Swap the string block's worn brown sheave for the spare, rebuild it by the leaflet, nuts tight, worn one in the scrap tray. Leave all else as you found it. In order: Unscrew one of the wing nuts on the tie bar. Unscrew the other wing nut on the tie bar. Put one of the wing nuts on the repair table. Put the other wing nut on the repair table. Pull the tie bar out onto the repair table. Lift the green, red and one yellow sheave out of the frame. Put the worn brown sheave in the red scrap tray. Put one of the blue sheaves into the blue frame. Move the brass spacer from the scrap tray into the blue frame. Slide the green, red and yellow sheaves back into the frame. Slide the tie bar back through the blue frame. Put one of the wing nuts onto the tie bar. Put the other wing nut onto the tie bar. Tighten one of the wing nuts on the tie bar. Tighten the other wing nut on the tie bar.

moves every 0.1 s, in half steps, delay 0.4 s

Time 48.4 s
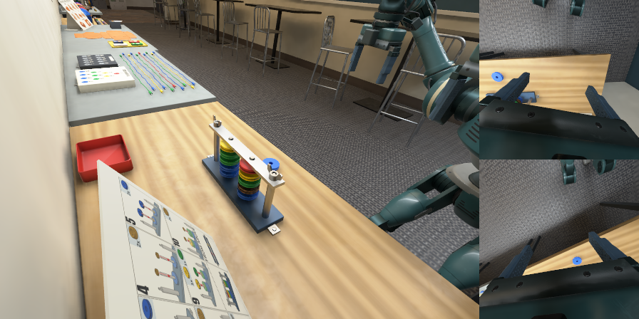C537 R599542420500600500529500404110e650499475 L600538329500600500528500404110e668499302

hold
B501499500
B503497501
B506493503
B509489505
B513486506
B516483507
B519480508
B521476510
B524474511
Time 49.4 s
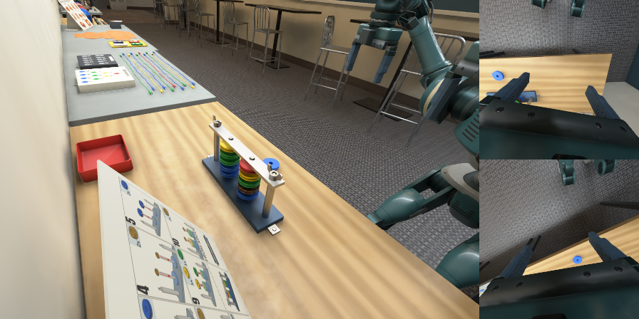C537 R596542421500600500530500404110e646499476 L597538330500600500528500404110e665499303

B526471512
B528469513
B530467514
B532465515
B534464515
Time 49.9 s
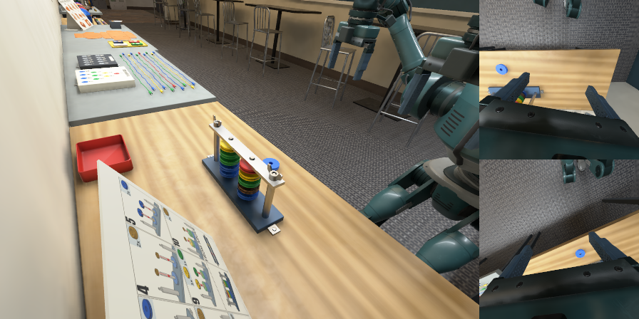C537 R584542424500600500532500405110e630499482 L588538333500600500531500405110e655499309

B535462515
B536461516
B537460517
B537460517
B537460517
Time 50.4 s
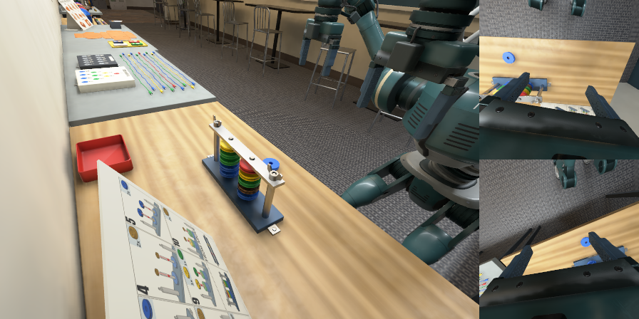C537 R560542430500600500537500407110e605499489 L568538339500600500536500407110e638499318

B537460517
B536461516
B535461516
B534463515
B533464515
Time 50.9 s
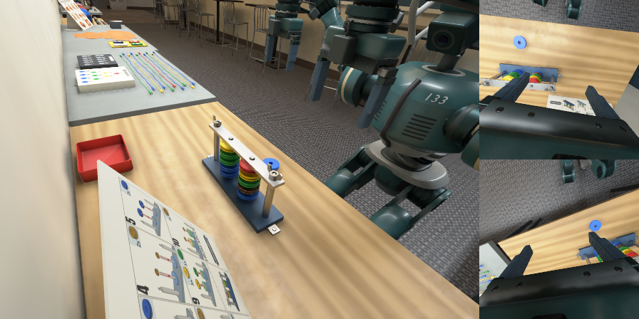C537 R532542435500600500543500410110e574499497 L546538345500600500542500409110e618499328

B531466514
B530468514
B528470513
B525473511
B522475510
